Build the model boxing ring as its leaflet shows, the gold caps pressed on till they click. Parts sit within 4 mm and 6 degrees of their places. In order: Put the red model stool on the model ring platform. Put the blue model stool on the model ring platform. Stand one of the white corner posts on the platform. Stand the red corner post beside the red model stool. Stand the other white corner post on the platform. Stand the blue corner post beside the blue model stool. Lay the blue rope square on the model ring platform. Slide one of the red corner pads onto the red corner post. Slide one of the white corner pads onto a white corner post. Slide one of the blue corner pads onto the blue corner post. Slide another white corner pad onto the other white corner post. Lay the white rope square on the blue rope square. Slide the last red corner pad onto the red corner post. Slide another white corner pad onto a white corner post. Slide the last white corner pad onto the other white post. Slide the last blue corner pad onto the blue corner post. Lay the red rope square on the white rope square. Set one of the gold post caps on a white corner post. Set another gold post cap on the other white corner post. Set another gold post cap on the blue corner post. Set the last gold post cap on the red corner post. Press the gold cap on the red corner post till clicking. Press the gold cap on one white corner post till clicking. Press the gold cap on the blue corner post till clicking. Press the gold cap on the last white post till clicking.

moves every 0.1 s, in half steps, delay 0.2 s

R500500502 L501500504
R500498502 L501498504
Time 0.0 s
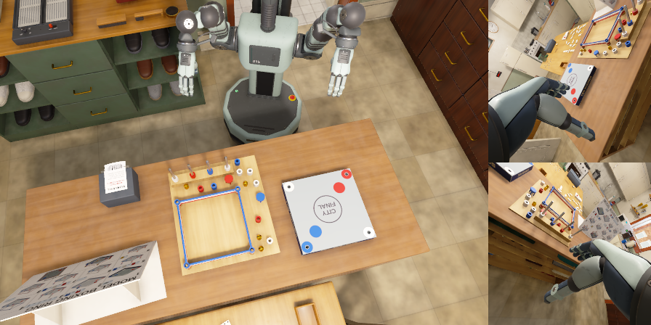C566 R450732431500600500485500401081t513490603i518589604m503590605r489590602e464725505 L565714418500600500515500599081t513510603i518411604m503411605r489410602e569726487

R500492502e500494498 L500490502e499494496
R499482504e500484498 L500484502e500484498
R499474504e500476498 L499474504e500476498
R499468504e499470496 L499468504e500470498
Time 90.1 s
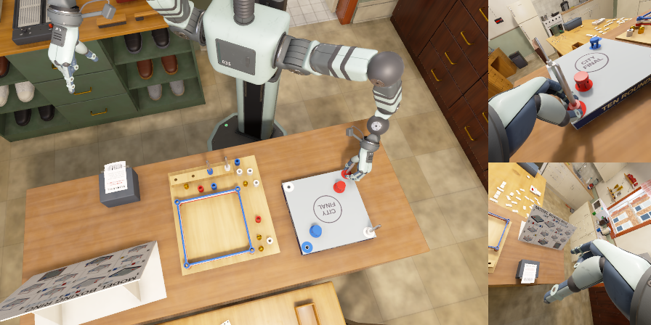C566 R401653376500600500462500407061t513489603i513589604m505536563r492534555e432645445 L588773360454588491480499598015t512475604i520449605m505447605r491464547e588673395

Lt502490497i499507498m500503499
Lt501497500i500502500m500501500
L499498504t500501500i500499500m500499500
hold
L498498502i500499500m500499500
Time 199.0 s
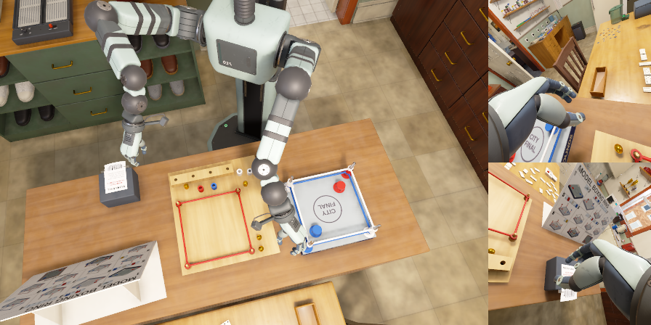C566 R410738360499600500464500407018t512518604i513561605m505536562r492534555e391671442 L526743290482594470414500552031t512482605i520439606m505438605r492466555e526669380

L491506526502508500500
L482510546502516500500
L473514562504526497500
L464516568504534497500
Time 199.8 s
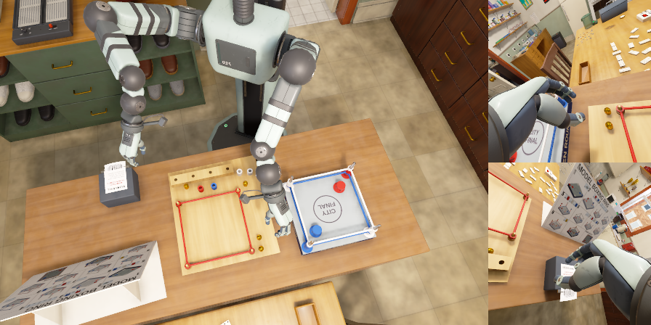C566 R409738359500600500464500407018t512518604i513561605m505536562r492534555e391671442 L516748306479595479433501574031t512482605i520439606m505438605r492466555e528660386

L464514546505538495500
L465514543503538495500
L465514541503538493500
L465514539503538493500
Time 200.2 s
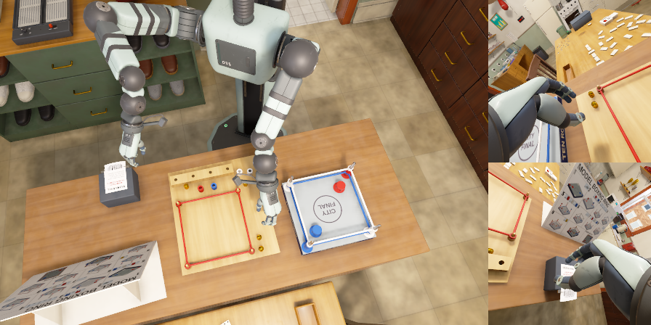C566 R409738359500600500464500407018t512518604i513561605m505536562r492534555e391671441 L507752317478597490459500591031t512482605i520439606m505438605r492466555e530656390

L462514538503538493500
L462514536503538493500
L462514534501540494500
L461514532501538494500
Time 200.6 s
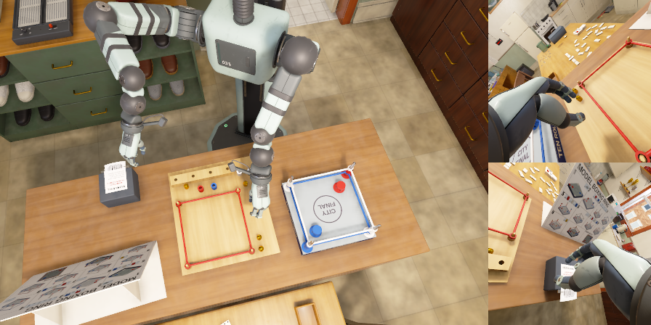C566 R409738359500600500464500407018t512518604i513561605m505536562r492534555e391671441 L500755324481598496482500598031t512482605i520439606m505438605r492466555e529655391

L461514532501538494500
L461514532499538494500
L459514532499538494500
L457512531499538494500
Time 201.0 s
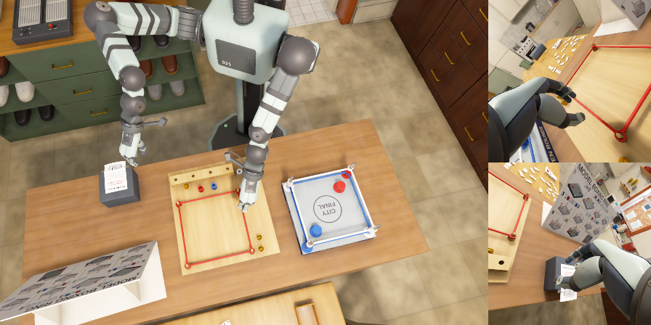C566 R409738359500600500464500407018t512518604i513561605m505536562r492534555e391671441 L492758331485599502510500599031t512482605i520439606m505438605r492466555e528656391

L455512529499538494500
L452514527497538494500
L450516528497538494500
L446516528497538494500
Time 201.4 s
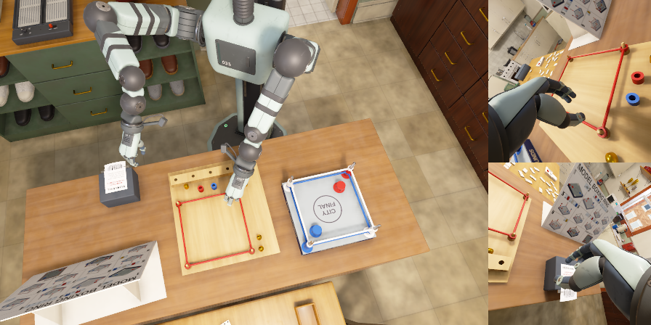C566 R409738359500600500464500407018t512518604i513561605m505536562r492534555e391671441 L481762338492600504540500591031t512482605i520439606m505438605r492466555e524658390

L444516529497538494500
L438518528497538494500
L432518529495538495500
L430520528495536497500
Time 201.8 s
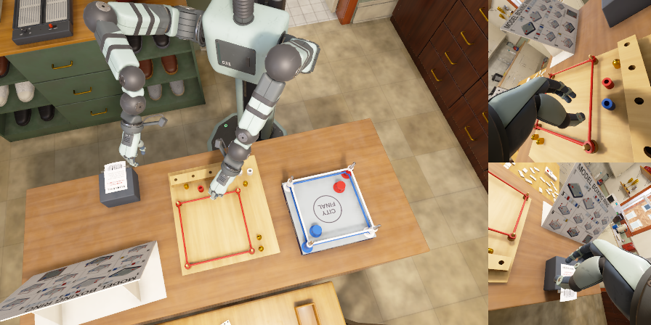C566 R409738359500600500464500407018t512518604i513561605m505536562r492534555e391671441 L469766343497600503564499577031t512482605i520439606m505438605r492466555e518661389

L431520525495530497500
L446514518498520498500
L465508511498512500500
L485502505498506500500
